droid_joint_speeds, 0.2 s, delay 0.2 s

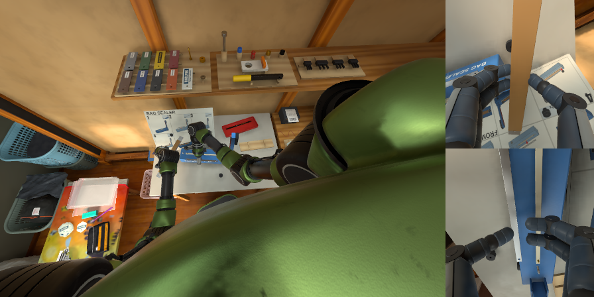R joints -16 12 71 30 -111 50, 453 -59 97, 0 0 -100, 86 -50 0, 14, tips 0 -16 130, 12 15 130, -12 15 131. L joints -22 -2 91 -42 -58 -106, 531 114 133, 24 -5 -97, 79 59 16, 19, tips 0 19 144, 12 -18 146, -12 -18 146. Torso joints 815. Base. Head -27 66. Camera 87 -27 997, 36 -19 -91, -46 -89 0

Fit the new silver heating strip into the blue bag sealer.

[0.00, 0.00, 0.00, 0.00, 0.00, 0.00, 0.88, 0.000, 0.000, 0.000, 0.000, 0.000, 0.000, 0.000, 0.000, 0.000, 0.00, 0.00, 0.00, 0.00, 0.00, 0.00, 0.96, 0.000, 0.000, 0.000, 0.000, 0.000, 0.000, 0.000, 0.000, 0.000, 0.000, 0.000, 0.000, 0.00, 0.00, 0.00]
